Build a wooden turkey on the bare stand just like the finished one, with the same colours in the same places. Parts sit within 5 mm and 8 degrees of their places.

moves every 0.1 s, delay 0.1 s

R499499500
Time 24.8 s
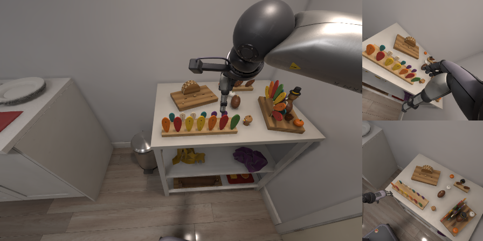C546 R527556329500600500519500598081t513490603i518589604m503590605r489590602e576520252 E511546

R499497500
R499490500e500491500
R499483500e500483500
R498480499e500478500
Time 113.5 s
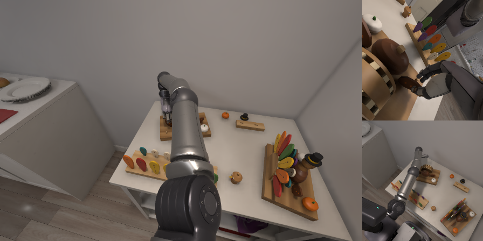C545 R483627383497600496511497401019t513523605i520555605m505555606r491534555e502567340 E422545

R489482481501503497500e506470494
R484482474501505495500e499463491
R477483463501508493500e496456487
R472484452501511491500e494454484
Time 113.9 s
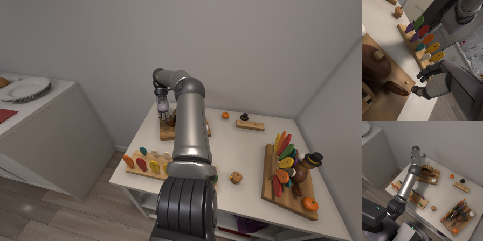C545 R479621376501600498508498400019t513523605i520555605m505555606r491534555e505556338 E422545

R468487446501512490500
R467490445500513489500
R466494445500512489500e493479489
R465499447499512490500e495488493
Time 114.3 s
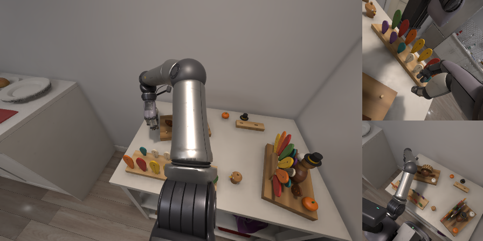C545 R470617362511599498496499400019t513523605i520555605m505555606r491534555e502541332 E422545

R466505448499510491500e496497498
R473512459499508494500e496506503
R484519474499505496500e496511506
R493519488
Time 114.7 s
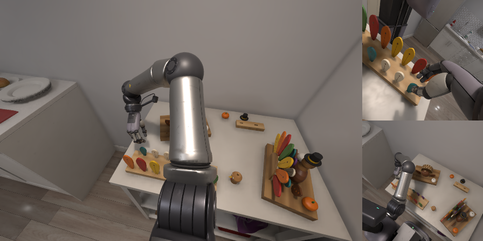C545 R459617343523597496482500402019t513523605i520555605m505555606r491534555e500538330 E422545

hold
R499504498
hold
hold
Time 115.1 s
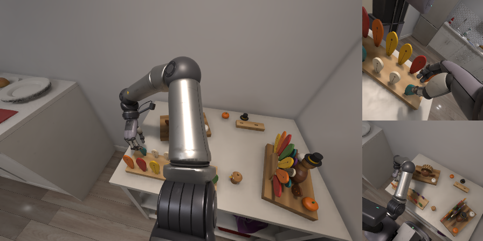C545 R456622339526596494479500402019t513523605i520555605m505555606r491534555e499541332 E422545

hold
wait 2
R499500500
hold
hold
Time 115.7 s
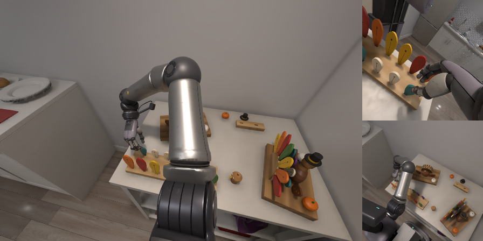C545 R456622339525597494479500402019t513523605i520555605m505555606r491534555e499541332 E422545

hold
R500501499
R499509500
R498519501501500501500
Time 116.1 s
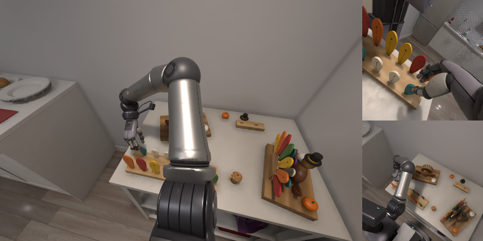C545 R456623339525597494479500402019t513523605i520555605m505555606r491534555e499542332 E422545

R498523501
R498520500
R499512499
hold
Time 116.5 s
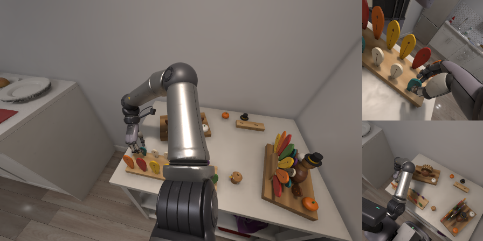C545 R455630339525597495479500402019t513523605i520555605m505555606r491534555e498545334 E422545

hold
hold
Rt500506500i500496500m500495500
Rt500507500i500495500m500494500
Rt500507500i500495500m500494500
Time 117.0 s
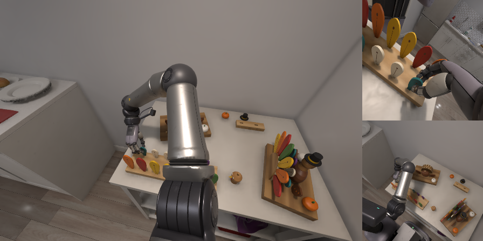C545 R455631340524597495479500402014t513526605i520553606m505553606r491534555e498546334 E422545

Rt500507500i500494500m500494500
Rt500507500i500495500m500494500
Rt500505499i500494499m500494499
Rt500507497i500497499m500498498
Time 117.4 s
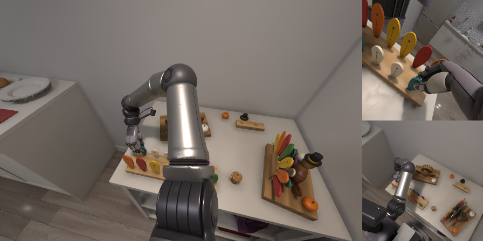C545 R455631340524597495479500402003t513532606i520548606m505547606r491534555e498546334 E422545

Rt501513495i499496498m500496497r500500499
Rt502519492i498494497m500493496r500500497
Ri498493497m499492496
Ri499492497
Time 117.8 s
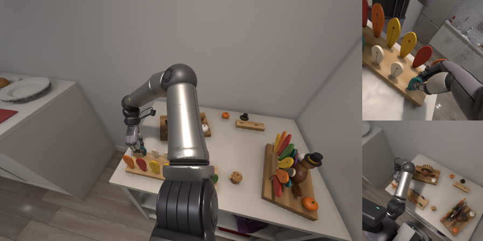C545 R455631340524597495479500402001t513534605i520548605m506547606r491534553e498546334 E422545

Rt501516494r500500498
R500497499r500500498
R500488499
R501477499r500501498
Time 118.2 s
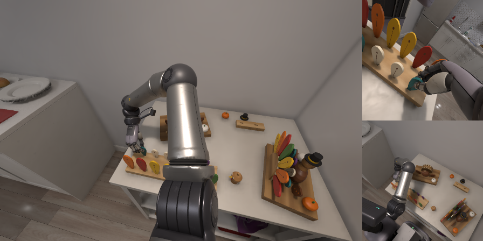C545 R455631340524597495479500402001t513534605i521547605m504547606r491534551e498546334 E422545

R503473502500494499500
R507475505500488499500
R511480510500482498500i498492497r500501498
R513483513500478499500
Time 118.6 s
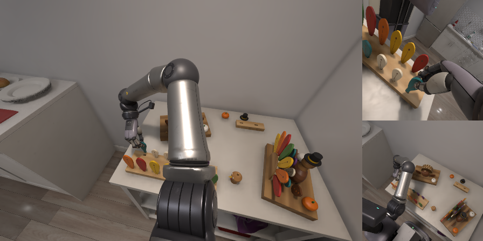C545 R457622341525597497487500401001t513534605i521547605m504547606r491535549e498542333 E422545

R514486514500477498500
R515488514500476498500
R514490513500476498500
R514491512500476498500
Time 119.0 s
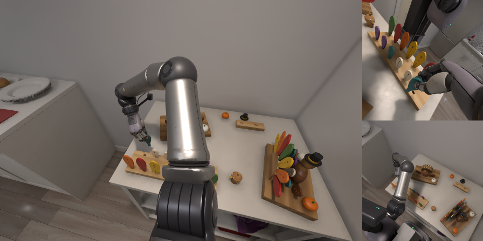C545 R462617346527596504515500401001t513534605i520547605m504547606r491536547e497541332 E422545

R513491512500477498500
R513492512501477498500
R513492512501476499500e497491494
R513493511501476499500e493485490
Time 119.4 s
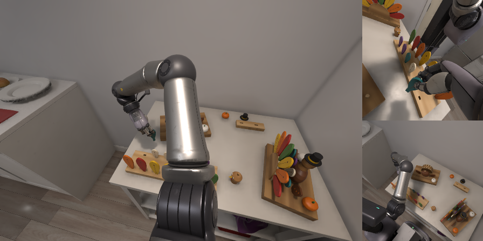C545 R467615351527596512543500409001t513534605i520547605m504547606r491536547e496540331 E422545

R513493510501476499500e491483488
R512493510501476498500t503516494m500491496e490482486
R512493510501477498500e492482486
R512493511501477498500e491481484
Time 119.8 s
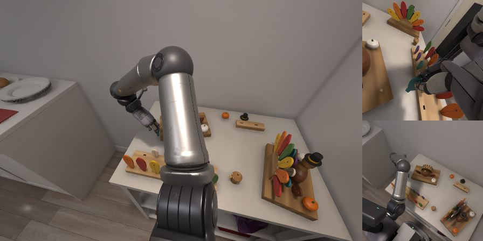C545 R471612356523595520567500426001t513533605i520547605m504547606r491536547e494534327 E422545

R512494511501477499500e493481484
R512494510501476499500e492481481
R512494510501476499500e490480478
R512494510501476499500e488480476
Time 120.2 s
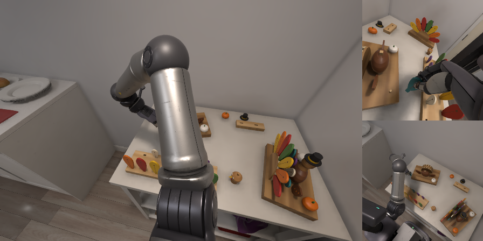C545 R475611360517595527585499448001t513533605i520547605m505546606r491536547e491527321 E422545

R512494510501477499500e487481475
R512494510502477499500e487482474
R512494510502477499500e487483474
R512494510502476500500e487485474
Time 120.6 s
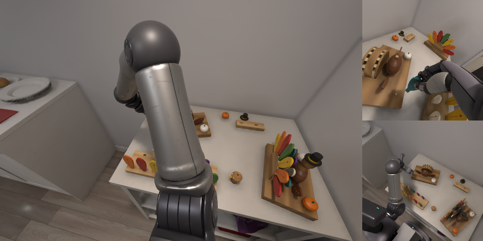C545 R479609364510594532597499474001t513533605i520547605m505546606r491536547e487520312 E422545

R512494510501476500500e487487474
R513495510501476500500e487490475
R513495511501477500500e486492476
R513495511502477500500e486494478
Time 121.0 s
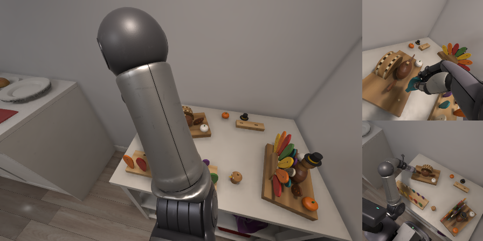C545 R483607369500594535600499504001t513533605i520547605m505546606r491536547e482516303 E422545

R512494511502477500500e489495481
R512494511502476500500e494496486
R512495511502476500500e494498489
R513495511502476500500e494499492
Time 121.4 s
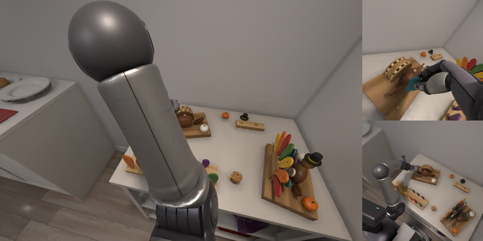C545 R487606372491593536596499528001t513533605i520547605m505546606r491536547e479514296 E422545

R513495512501477500500e494501496
R512495512501477500500e492503499
R513496513502477501500
R513497512502476501500
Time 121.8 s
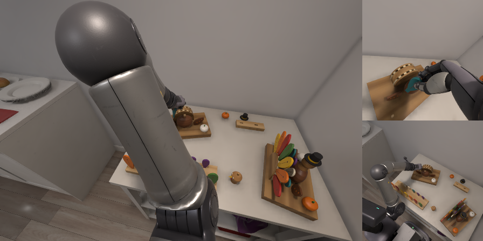C545 R491604377481592533584498554001t513533605i520547605m505546606r491536547e477513294 E422545

R512496512501476501500
R511495512501476501500
R512494513501476501500
R514495514501476501500
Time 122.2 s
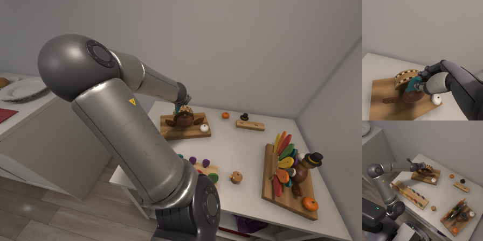C545 R496603382470592526562498578001t513533605i520547605m505546606r491536547e465521297 E422545

R515495515501476502500
R514496515501477502500t501516493i498491496
R515496516501477502500
R515496517501477501500
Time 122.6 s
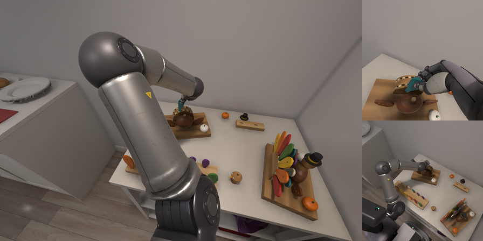C545 R500602386463591518540498592001t513533605i520547605m505546606r491536547e471523306 E422545

R516497518501476501500
R516498518501476501500
R516501519501477502500e535516529
R515505518501479502500e527523530
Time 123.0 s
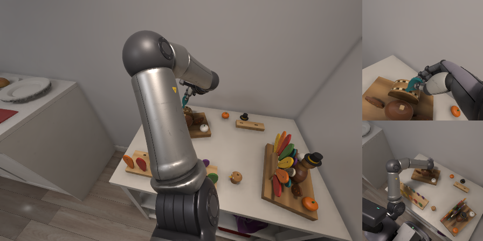C545 R506601393458590506508498600001t513533605i520546605m505546606r491536547e484525316 E422545

R509512512500485501500e515524525
R503516506500491500500e507519517
R498513501e502511509
hold
